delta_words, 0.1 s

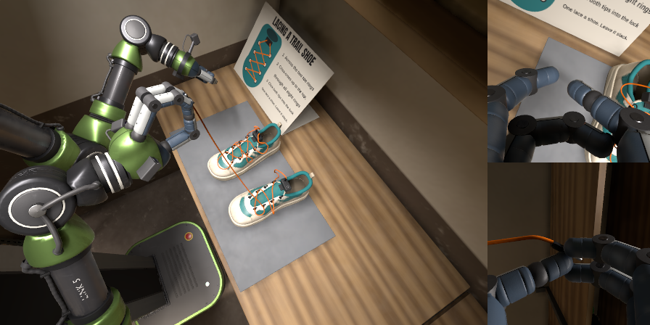R -81 269 230, 66 -35 66, -41 -91 -6, 0, tips 0 -6 128, 12 5 131, -12 3 129. L -102 559 547, 56 79 26, 66 -23 -72, 0, tips 0 8 145, 12 -17 147, -12 22 98. Base. Camera 800, 0 91 41, 100 0 0

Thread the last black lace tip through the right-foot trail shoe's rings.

R left 18 down 11 away 44 tipnear 6 ccw 10 tipright 3t500504498i500495498m500497498 L right 0t500500500i500500500m500500500 B500500500
